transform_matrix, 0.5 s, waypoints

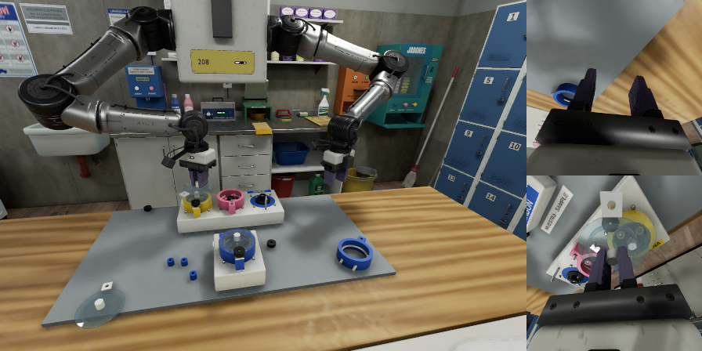R 305 -96 170, 0 0 -100, -54 -84 0, 14. L 316 348 151, 0 0 -100, -42 91 0, 50. Base. Camera 1000 -37 504, -89 18 -42, 19 98 2
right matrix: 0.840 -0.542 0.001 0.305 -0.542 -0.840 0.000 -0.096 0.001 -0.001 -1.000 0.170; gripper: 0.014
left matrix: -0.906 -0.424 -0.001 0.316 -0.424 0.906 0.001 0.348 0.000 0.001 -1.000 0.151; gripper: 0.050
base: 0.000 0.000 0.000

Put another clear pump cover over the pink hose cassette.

right matrix: 0.999 0.035 0.000 0.274 0.035 -0.999 0.004 -0.020 0.001 -0.004 -1.000 0.170; gripper: 0.000
left matrix: -0.906 -0.424 -0.001 0.315 -0.424 0.906 0.001 0.348 0.001 0.001 -1.000 0.151
